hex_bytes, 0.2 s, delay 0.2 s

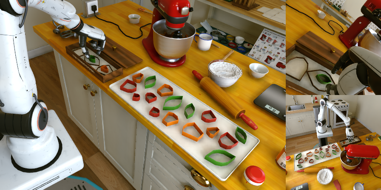R -219 676 1060, -3 100 2, 78 1 63, 19, tips 20 40 177, 22 98 178, 9 63 93, -14 59 84, -31 57 75. Base. Camera 1649, 4 67 74, 100 -6 0

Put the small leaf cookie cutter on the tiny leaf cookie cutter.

5C98A17B57F980488ED418008008008097F28008008008008018028138087F880F800800800
